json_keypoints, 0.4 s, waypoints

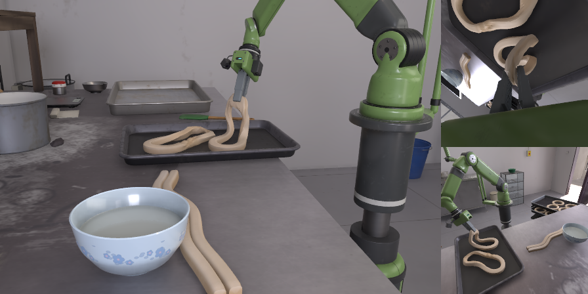R 415 -20 910, -8 47 -88, 13 -87 -47, 12. Camera -218 926 1131, 56 -77 -29, -81 -59 1
{"arm": {"points": [423.9, -76.0, 1016.0, 412.4, -5.9, 917.9, 416.6, -34.0, 902.7]}}

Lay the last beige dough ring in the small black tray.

{"arm": {"points": [430.1, -116.6, 945.9, 423.2, -74.3, 832.7, 427.8, -104.7, 825.5]}}
